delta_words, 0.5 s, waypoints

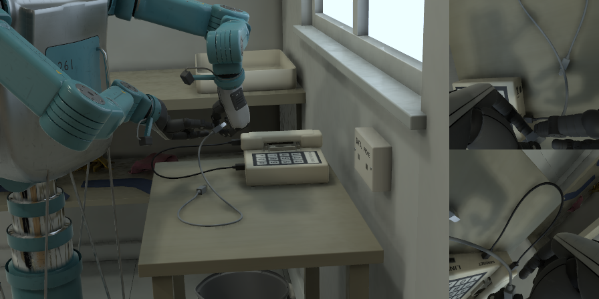R -60 388 1540, 97 15 20, -25 52 82, 20, tips 15 22 124, 15 71 126, 6 44 74. L -25 387 1544, -35 57 75, -60 -75 29, 3, tips 16 -33 124, 16 -55 125, 6 -45 63. Base. Camera 511, -1 27 96, 100 4 0

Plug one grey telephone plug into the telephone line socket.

R right 17 down 3 away 3 tipaway 0 close 11t500506500i500490500m500500500 L right 0 close 3t501488496i502512495m500500500 B500500500
